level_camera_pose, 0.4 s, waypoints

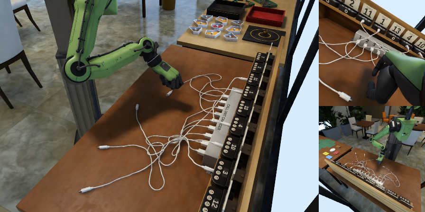R 61 660 890, 13 99 5, 85 -8 -52, 7, tips 17 31 106, 18 63 108, 6 43 74, -10 40 66. Base. Camera 1536, 0 65 76, 100 -1 0
R515665472513599505585492448007t500500500i500500500m500500500r500500500 B500500500

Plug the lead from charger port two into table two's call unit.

R511673480512598515589496454006
